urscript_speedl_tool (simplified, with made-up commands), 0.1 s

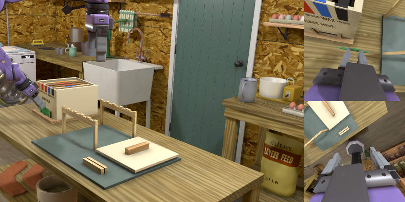R -161 162 1097, 0 100 0, 38 0 -93, 94. L -498 492 1630, 46 80 39, 65 0 -76, 26. Base. Camera 1464, 1 26 96, 100 -5 0

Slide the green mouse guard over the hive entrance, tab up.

right: speedl(in_tool([0.000, 0.000, 0.000, 0.00, 0.00, 0.00]), a=5)
right: rq_move(0)
left: speedl(in_tool([0.069, -0.215, 0.058, -0.03, 0.02, 0.04]), a=5)
left: rq_move(212)
set_base([0.000, 0.000, 0.00])
